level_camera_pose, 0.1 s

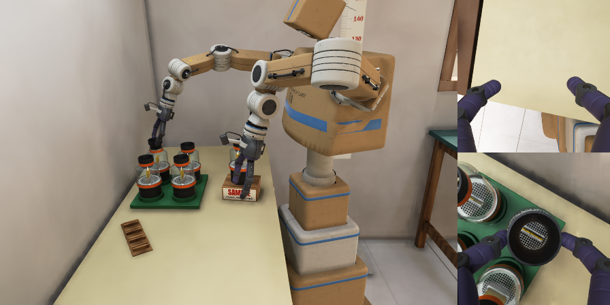R -325 459 1314, -37 91 -16, -41 0 91, 51, tips 0 -34 146, 0 34 146. L 11 430 819, -29 96 -6, -20 0 98, 74, tips 0 45 146, 0 -45 147. Base. Camera 1431, -2 37 93, 100 4 0
R419615579463591484459500591051t500500500i500500500 L503608455471596494480500598074t500500500i500500500 B500500500

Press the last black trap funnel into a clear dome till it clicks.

R419616578463591484459500591036t500528491i500459484
